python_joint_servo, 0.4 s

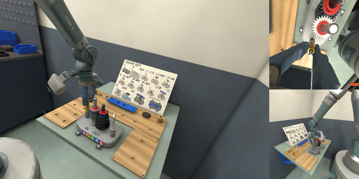R joints 23 16 127 -1 38 -91, 403 -158 123, -1 0 -100, -93 37 1, 17. Torso joints 198. Base. Camera -104 -390 503, 89 0 -45, 8 -98 16
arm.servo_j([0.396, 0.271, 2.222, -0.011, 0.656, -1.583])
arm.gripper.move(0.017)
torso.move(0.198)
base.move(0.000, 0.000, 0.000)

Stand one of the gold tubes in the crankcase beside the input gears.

arm.servo_j([0.397, 0.278, 2.224, -0.010, 0.646, -1.585])
arm.gripper.move(0.028)
